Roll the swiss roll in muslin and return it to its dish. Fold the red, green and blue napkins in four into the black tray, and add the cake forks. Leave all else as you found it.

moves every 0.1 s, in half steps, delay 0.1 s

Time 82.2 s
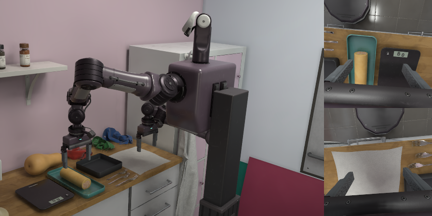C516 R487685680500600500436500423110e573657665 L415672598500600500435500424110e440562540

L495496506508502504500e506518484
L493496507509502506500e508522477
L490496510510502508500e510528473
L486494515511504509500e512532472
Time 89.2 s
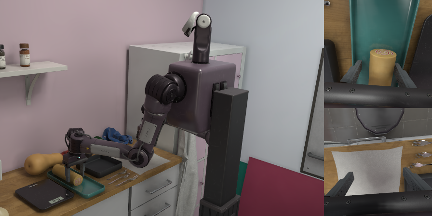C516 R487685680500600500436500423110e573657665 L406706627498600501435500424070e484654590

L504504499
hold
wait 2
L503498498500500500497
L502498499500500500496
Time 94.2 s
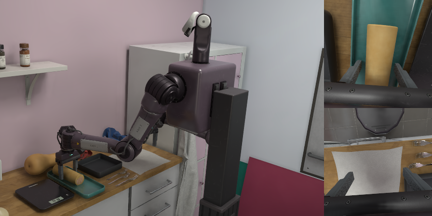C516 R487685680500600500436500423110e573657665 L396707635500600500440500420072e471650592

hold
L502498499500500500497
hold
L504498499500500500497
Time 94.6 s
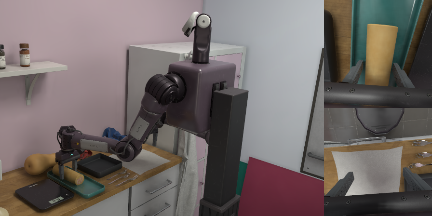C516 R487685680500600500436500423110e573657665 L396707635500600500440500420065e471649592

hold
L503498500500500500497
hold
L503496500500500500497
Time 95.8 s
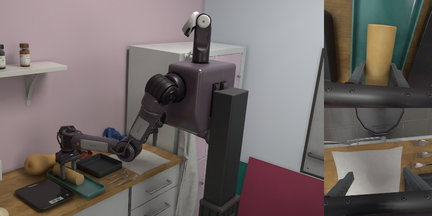C516 R487685680500600500436500423110e573657665 L396707635500600500440500420051e471650592

hold
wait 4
R503496500 L503496500
R503486500e496486501 L503484500e496484501
R503470500e497468500 L503466500e496466501
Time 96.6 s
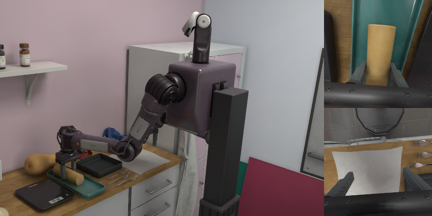C516 R487685680500600500436500423110e573657665 L396707635500600500441500420049e471650593

R504458499e497458500 L503454500e496456501
R504458499e497458500 L504456499e496456501
R504466499e496464501 L504464499e494462499
R503482500e496480501 L503480498e494478499
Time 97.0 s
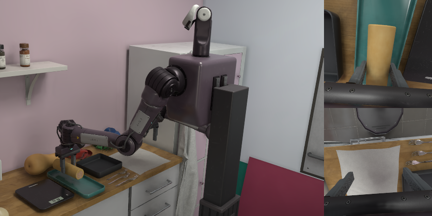C516 R487677680500600500436500423110e573649665 L396699635500600500440500420049e471642593

L502492499
hold
hold
hold
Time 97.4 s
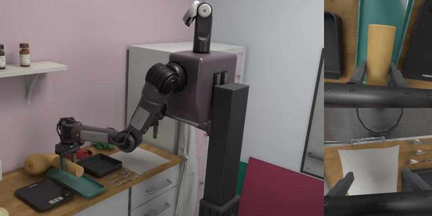C516 R487675680501600500436500423110e573647665 L396697635500600500441500420049e471639592

hold
hold
R505502504502500503500 L507494503500502500500
R507508507503498505500 L509490506501504502500
R512514514507498507500 L514484510502508503500
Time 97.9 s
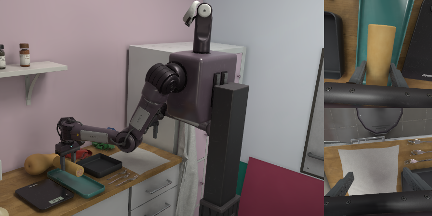C516 R488675680500600501436500423110e574647666 L396697635500600500440501420049e471639593

R515520519510498510500 L520480511501512504500
R519522521509496513500 L524480513501514504500
R522524524509496513500 L525482514502516503500
R520522525510496510500 L524484517502518503500
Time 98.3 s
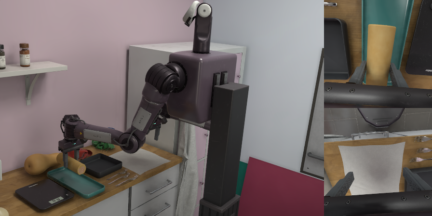C516 R491680685491599507438500422110e585646668 L400693638498600502432500426049e476641594

R522520524507496507491 L523488518502518503500
R522516521502494503500 L525494519502518503500
R525512519501490502481 L525496519501520504500
R530510518502486499500 L529498521501522504500
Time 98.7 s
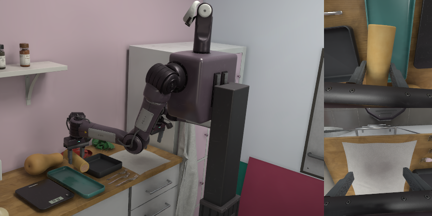C516 R494684689487599511440501420110e590645668 L404691641496600504424499435049e479642595

R534512520503484498472 L530496523501522504500
R537512521503482498500 L533498526501524504500
R539510521502478496484 L534498527501528504500
R541510520502476496500 L537498528501528504500
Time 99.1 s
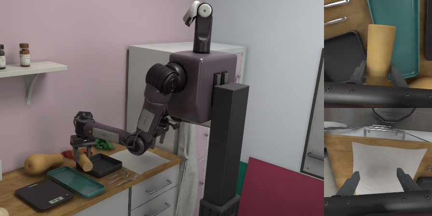C516 R501686694486598511451503413082e595644663 L410691647493600505414496450049e482643594

R543510519504474495491 L535496529502528506500
R543510516504472495500 L536496531502530506500
R541508517504472495490 L538498530501530504500
R540508516502472496500 L539498531499530506500
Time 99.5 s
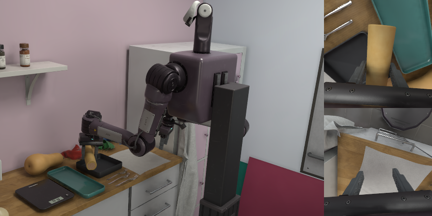C516 R510689698488599510470506405064e599642655 L418691653490599508405493470049e484644593

R539508514502472496491 L539498534499528506500
R535506512504472495500 L539498534501528504500
R529504509503474498500 L537498532500526503500
R518504505502484499500 L524498520500516503500e487496506
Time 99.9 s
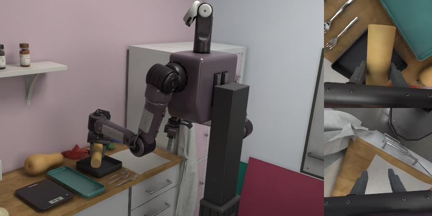C516 R518691702489599510491509401045e600640648 L426691661488599510401489492049e484644592

Le482494505
R503498500502500499490 L502498499
R508500501500492497500 L515496511501508502500e487494506
R518504502500480497500 L531496527500518503500e486494505
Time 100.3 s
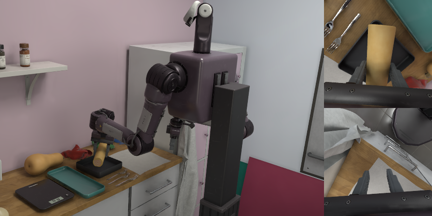C516 R521691703489599510500510400035e599639645 L430691664487599510401487500049e481643593

R521504502500476497500 L539498534499524506500e488494504
R520504501499474496500 L544498538499524506500e485496503
R519504499498472494500 L543500541499524506500
R516504499498472494500 L543500543499524506500
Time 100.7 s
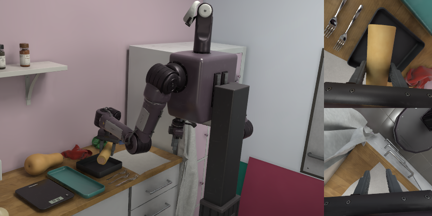C516 R524692704490599508516509402035e597639641 L437691671486598512403484515049e480642593

R515506497498472494500 L545502544499522506500
R516504499497472492500 L548502547499522506500
R516502499495472493500 L549504546499524506500
R515502497495474493500 L547502546499524506500
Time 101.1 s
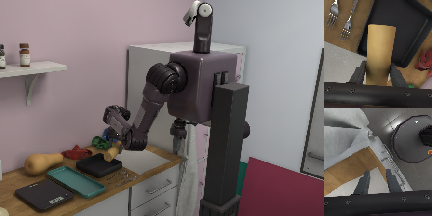C516 R528694703494600504538506408035e593639638 L447692682484598513408480533049e475640596

R512504496497478492500e492504506 L545504544499520506500
R510502498498482494500e499504508 L544504542501518504500
R509500499499486496500e496504505 L542504539500518503500
R505500497498492497500e493504505 L538504537500516503500
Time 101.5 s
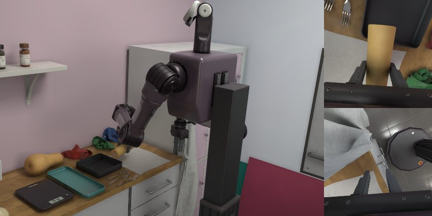C516 R530694703499600500554501416035e590639637 L457694692482597515415477547049e472637601

R502500499499496498500 L533504533500514503500
R499498498 L530506528498510501500
R500498497 L528506522497508500500
L525508519499508498500
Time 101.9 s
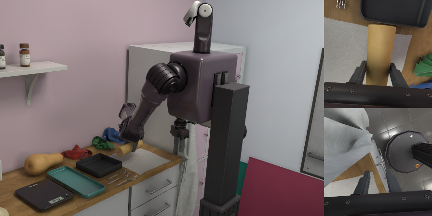C516 R531695703500600500557500418035e589640638 L464696700482597515421476557049e472635608

L524510517497508495500
L521512517493506493500
L520512515493504493500
L517514510493504493500
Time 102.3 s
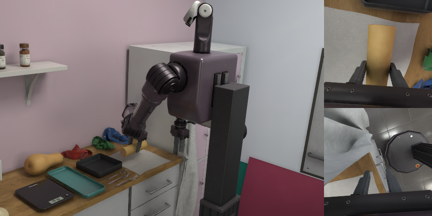C516 R531694703500600500557500418035e590640637 L469698704486598512424481562049e474632615

L513512505494502492500
L511512502494502492500
L506512498494502492500
L503510498495500493500
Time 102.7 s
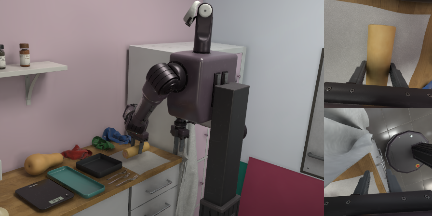C516 R531695703500600500557500418035e590640637 L472702707492599507424489564049e476629620

L501512494494500495500
L502512496494500495500
L502510496495500493500
L502510496497500495500e497484517
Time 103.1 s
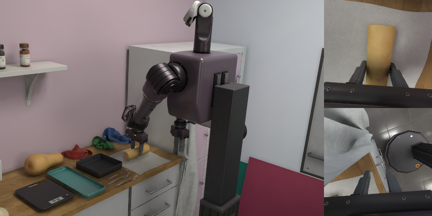C516 R531695703500600500557500418035e590640637 L473705706497600502424496565049e477627624

L504508495498500497500e494482516
L502502496e495484513
L499500496
hold
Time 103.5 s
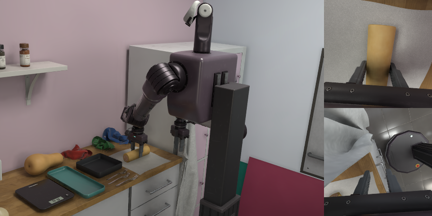C516 R531694703500600500557500418035e590639637 L473707706499600500424499565049e476624627

hold
hold
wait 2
R501498494 L498496494
hold
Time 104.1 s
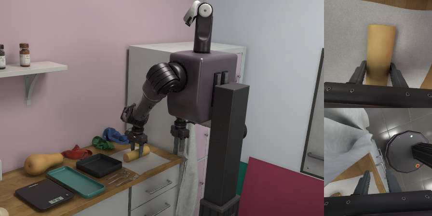C516 R531695703500600500557500418035e590639637 L473707706499600500424499565049e476624627

hold
hold
R500498497 L500498497499500498509
hold
L500496497
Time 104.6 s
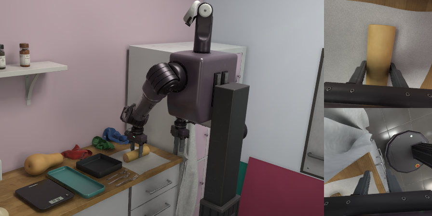C516 R531694703500600500557500418035e590639637 L473707706500600500424500565049e476624627

hold
L499498496501500502508
hold
hold
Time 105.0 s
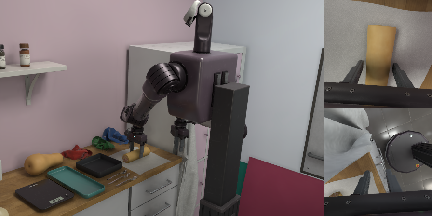C516 R531694703500600500557500418035e590639637 L473707706500600500424500565066e476624627

L500492497
L500484497504500502500
L499474496506500505500
L499464496506500508500
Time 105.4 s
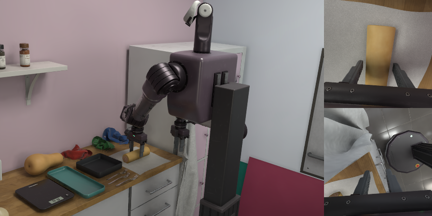C516 R531694703500600500557500418035e590639637 L473706706499600501424498565066e476625626

L498458497507498510500
L499456498509500509500
L499464496507500507500
L499474496505500507497
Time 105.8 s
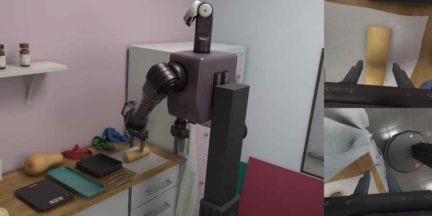C516 R531694703500600500557500418035e590639637 L472697706492599507424490564066e475628621

L502486489502500503496
L503494480
R498500497500498500500 L505498469499500498497
R495502496 L510500459
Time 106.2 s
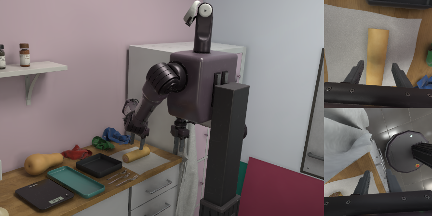C516 R531694703500600500557500418035e590639637 L472694704489599509424486564062e476630618

R492504496500496500500 L513500449499500498497e534534461
R487508495500496500500 L514500444498500497500e551542454
R489506495500496500500 L509500457499500498497e545530463
L505498482e527516479
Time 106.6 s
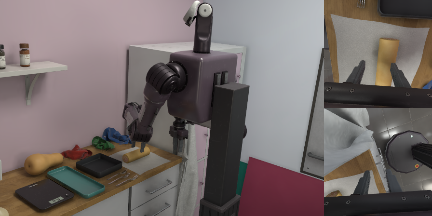C516 R528696702500600499559499419035e590640640 L475694693491599508424488564053e485639608

L499500496498500501497e516508489
L500500500e512506489
R493504497500498500500 L505498487500500500497e516508481
R484510494501494502500 L512500462499500498500
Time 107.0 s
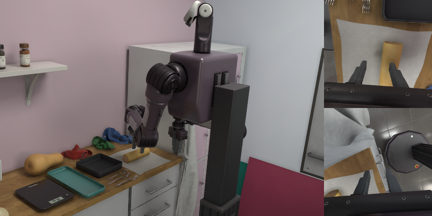C516 R528696703500600499560499420035e590640640 L475694692491599507424488564050e488641606

R484510494503494500500 L510500459499500498497
R492504496 L506498477e517510479
R498500497500500500500 L501498494500500500497e509506484
L499500498e502504489
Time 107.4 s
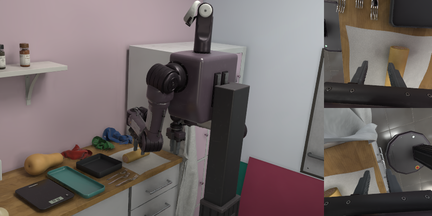C516 R525698702500600500562500422035e591641643 L477694686492599507424490564044e493643600

R499500498500498500500 L501500494500500500497e502502486
R488508496500494500500 L508500480499500498500
R475516493500492500500 L513502466499500498497
R470520492500490500500 L515506465498500497500
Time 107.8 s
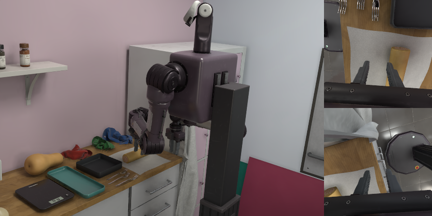C516 R524699702500600500564500423035e591642644 L478694684493600506424491564038e495644596

R468520493500488500500 L513512469498500497500
R470520492500488500500 L512522472498500497500
R470518492500490500500 L513530474497500495500
R471516493500490500500 L514534475497500495500
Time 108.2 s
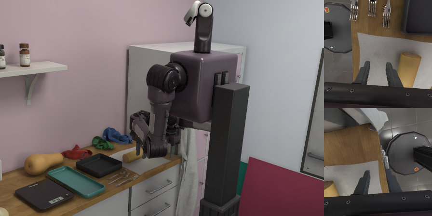C516 R517704700501600500570499429035e590644651 L480697677495600504424493565035e498646591

R475516493501492502500 L513536476495500496500
R481514494501492502500 L511534478495500496500
R484510494500494500500 L510530483498500497500
R488506496500496500500 L508522487
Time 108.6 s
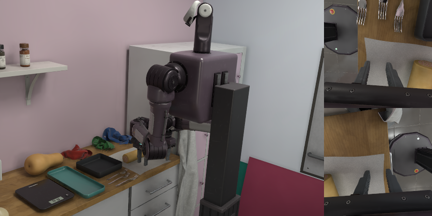C516 R511708699500600500575500434035e588645657 L483705673498600501424498565035e497646588

R493504497 L503514490499500498500
hold
hold
R500498497
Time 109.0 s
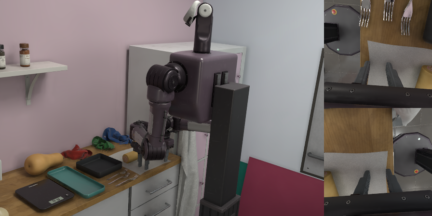C516 R509709699500600500576500435035e587645658 L484709671500600500424500565035e496646586

hold
R500498497500498500500
L502500499
L503500500
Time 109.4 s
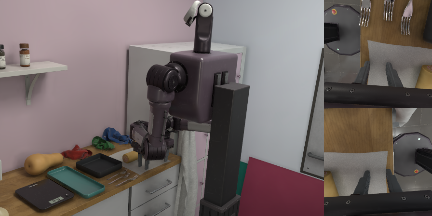C516 R509709699500600500577500436035e587645658 L484709671500600500424500565035e496646586

hold
hold
hold
hold
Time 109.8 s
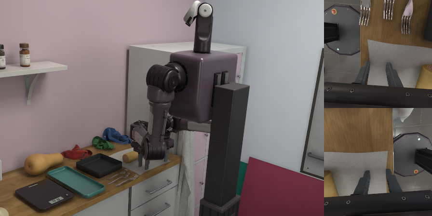C516 R509709699500600500577500436035e587645658 L484709671500600500424500565035e496646587

hold
hold
hold
hold
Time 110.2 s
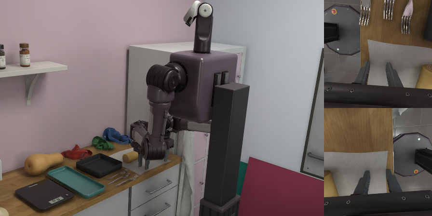C516 R509709699500600500577500436035e587645658 L484709671500600500424500565035e496646587

hold
hold
hold
hold
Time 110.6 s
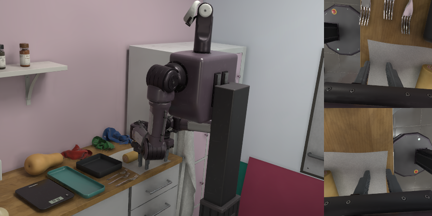C516 R509709699500600500577500436035e587645658 L484709671500600500424500565035e496646587

hold
hold
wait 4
R500502500 L500502497
R500504500 L499504498
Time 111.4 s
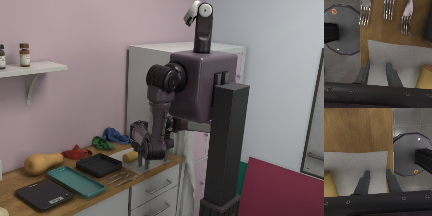C516 R509709699500600500577500436035e587645658 L484709671500600500424500565035e496646587

R499504498 L499506498
R497506500 L500506500
R497508500 L500508500
R498508501 L498508501
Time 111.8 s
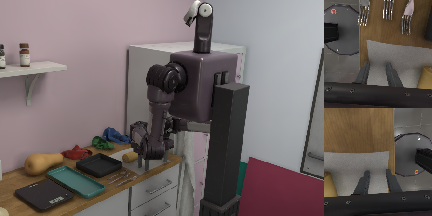C516 R509710699500600500577500436035e587645659 L484710671500600500424500565035e495646587

R500506500 L499506498
R500504497 L499504498
R500502497
hold
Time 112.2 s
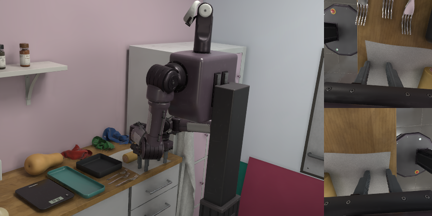C516 R509712699500600500577500436035e587645660 L484712672500600500424500565035e494646587

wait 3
R502500499
hold
hold
R502502499 L500502497
hold
R502504499 L500504497
R502506499
hold
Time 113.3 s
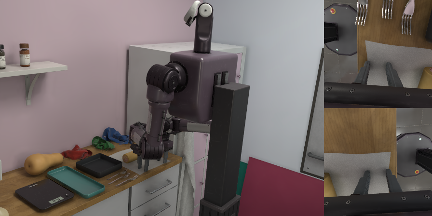C516 R509712700500600500577500436035e587645660 L484712672500600500424500565035e494646587

hold
R500506500500500500494 L500504497500500500494
hold
hold
L500504500
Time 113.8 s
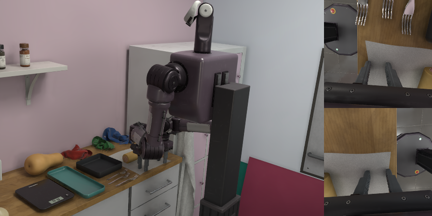C516 R509712700500600500577500436035e586645661 L484712672500600500424500565029e494646587

hold
hold
R500506500500500500496 L499504498500500500496
hold
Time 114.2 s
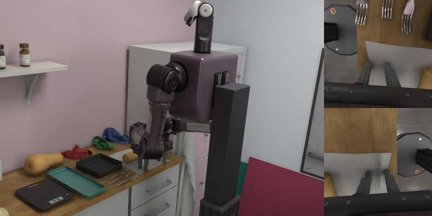C516 R508712700500600500577500436025e586645661 L484712672500600500424500565025e494646588

R500506503500500500496 L497504500500500500495
R498506504 L497504502
R497506502500500500495 L495504503501500502496
R495504503 L495504503
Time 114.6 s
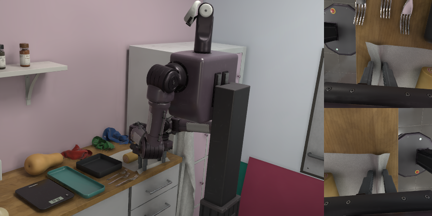C516 R508712700500600500577500436016e585646661 L483712672500600500424500565016e494646588

R495504503500500500496 L496504501500500500495
R495504503 L496504501
R497504502500500500497 L494504502500500500497
R497504502 L494504502
